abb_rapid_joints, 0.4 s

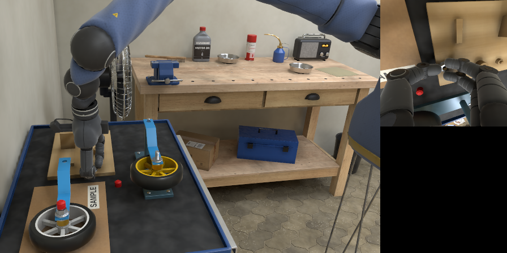R joints 112 17 -135 80 -69 23 -111, 889 -234 18, -5 -23 -97, -20 -95 23, 3, tips 0 -16 159, 15 11 160, -15 10 161. Torso joints 733. Camera 910 666 531, -27 -87 -40, -96 28 5
MoveAbsJ [112.4,17.3,-135.4,80.4,-69.1,22.8,-111.2], vmax, fine, tool0;
g_MoveTo 3.4;
Set_thumb [0.0,-15.6,159.1];
Set_index [15.2,10.7,160.1];
Set_middle [-15.2,9.9,160.6];
Set_torso [733.1];

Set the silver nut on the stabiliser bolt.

MoveAbsJ [112.7,17.4,-135.4,80.5,-69.4,23.0,-111.3], vmax, fine, tool0;
g_MoveTo 0.0;
Set_thumb [0.0,-12.7,156.7];
Set_index [15.2,6.5,158.9];
Set_middle [-15.2,6.9,158.3];
